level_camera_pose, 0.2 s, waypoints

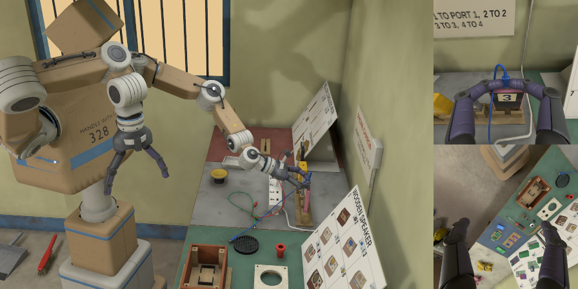R -198 602 928, 0 100 0, 87 0 49, 126, tips 0 -74 146, 0 74 147. L 324 892 1359, 92 37 -9, -10 0 -100, 7, tips 0 13 130, 0 -11 131. Base. Camera 1854, 0 48 88, 100 1 0
R451651482500600500587500549126t500500500i500500500 L581723590592537491490500400007t500500500i500500500 B500500500

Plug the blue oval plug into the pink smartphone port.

L581725590592537491490500400000t500489493i500518489
